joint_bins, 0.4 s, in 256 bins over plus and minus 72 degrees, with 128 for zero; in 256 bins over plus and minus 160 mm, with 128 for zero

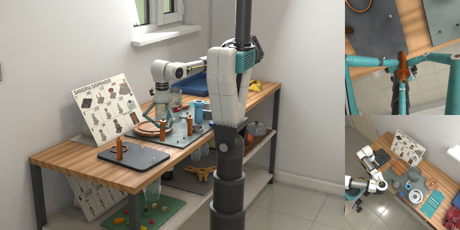R joints 61 58 -79 137 69 -92 -139, 398 -196 122, 0 -1 -100, -81 -59 0, 19, tips 0 -15 165, 14 8 166, -14 8 166. Torso joints 454. Base. Camera -539 1436 846, 45 -83 -32, -88 -48 -1

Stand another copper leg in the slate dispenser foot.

135 113 122 126 130 126 99 6 128 128 128 128 128 128 128 128 128 128 128 128 128
